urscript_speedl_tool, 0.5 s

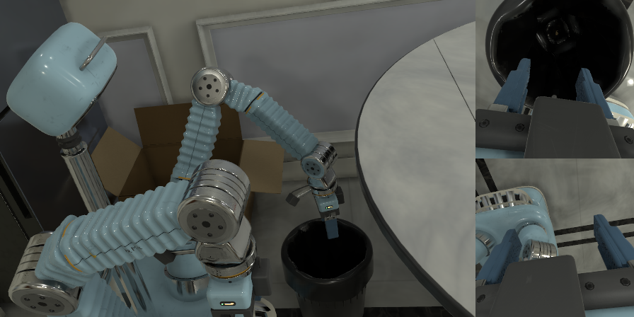R -87 565 414, 0 100 0, -12 0 -99, 94. L 87 943 978, 5 100 0, 9 0 -100, 60. Camera 1283, -10 57 82, 98 17 0

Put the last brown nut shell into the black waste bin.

speedl(in_tool([0.000, 0.000, 0.000, 0.00, 0.00, 0.00]), a=5) # right
rq_move(0) # right
speedl(in_tool([-0.088, -0.046, -0.125, 0.01, -0.20, 0.60]), a=5) # left
rq_move(93) # left
